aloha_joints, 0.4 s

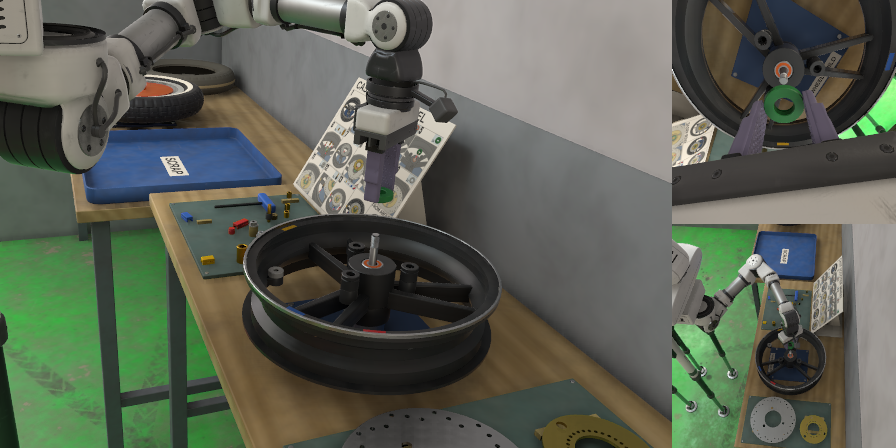R joints -55 109 81 116 69 90 -12, 659 -46 230, 0 1 -100, -77 -63 0, 40. Torso joints 649. Base. Camera 249 -801 541, 38 83 -40, 92 -38 8
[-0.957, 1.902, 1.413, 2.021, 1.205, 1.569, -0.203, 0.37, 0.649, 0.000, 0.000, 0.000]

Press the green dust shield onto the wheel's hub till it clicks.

[-0.952, 1.895, 1.424, 2.025, 1.216, 1.558, -0.208, 0.01, 0.649, 0.000, 0.000, 0.000]
